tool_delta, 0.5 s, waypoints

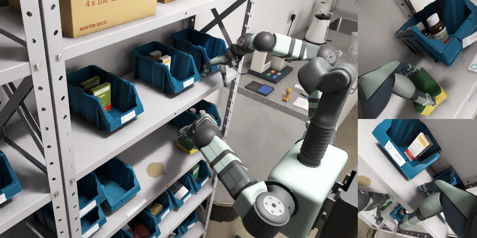R 195 628 1195, 0 100 0, -79 0 61, 81, tips 13 -10 103, 18 89 104, 3 90 105, -11 90 102. L 137 977 1246, 14 98 17, 61 5 -79, 73, tips 14 3 105, 18 -81 106, 3 -82 105, -10 -83 102. Camera 1012, 5 57 82, 100 -9 0

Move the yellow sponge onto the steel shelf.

R501500500500500500500 L406516454502500492442t499468496i499525498m500522498r500513500
